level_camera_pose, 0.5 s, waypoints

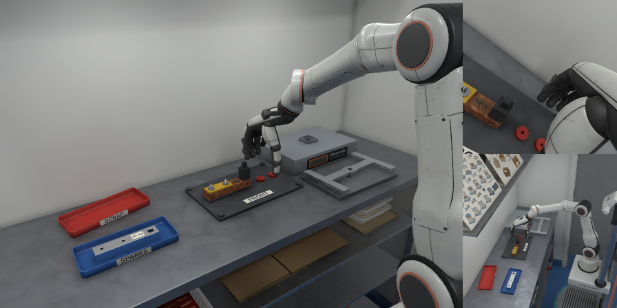R 82 448 964, -2 100 3, -56 -4 83, 108, tips 21 1 177, 30 130 178, 5 131 178, -18 132 173, -39 136 152. Base. Camera 531, -1 40 92, 100 3 0
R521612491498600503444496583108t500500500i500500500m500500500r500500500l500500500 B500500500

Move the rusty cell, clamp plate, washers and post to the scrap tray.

R517603489498600502444497583064t500523500i500475500m500476500r500476500l500479504
